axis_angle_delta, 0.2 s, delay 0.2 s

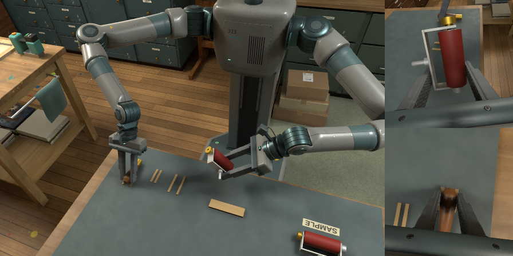R 700 -283 34, 42 1 -91, 3 -100 0, 34. L 593 57 112, 22 -79 -58, -96 -28 0, 63. Camera 1150 227 915, -62 -31 -72, -37 93 -7

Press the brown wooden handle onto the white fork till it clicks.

right position: 0.0 0.0 1.3; rotation: 0.17 0.94 -0.28 0.1; gripper: 2.1
left position: 0.0 0.0 0.1; rotation: -0.99 -0.13 0.05 0.2; gripper: 2.3
